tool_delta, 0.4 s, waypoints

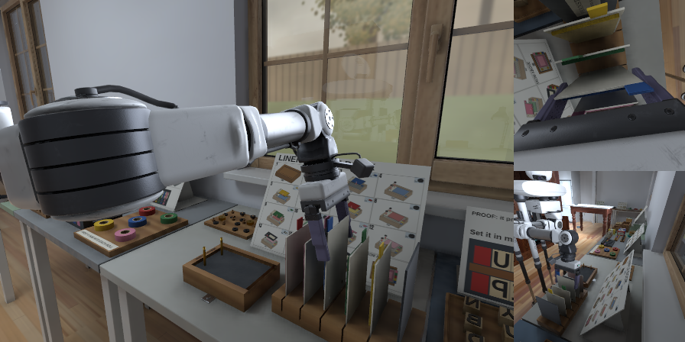R 144 236 470, 21 97 -15, -61 1 -79, 100. Base. Camera 392, 0 21 98, 100 1 0

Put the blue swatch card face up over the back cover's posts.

R509587460500499500496 B500500500
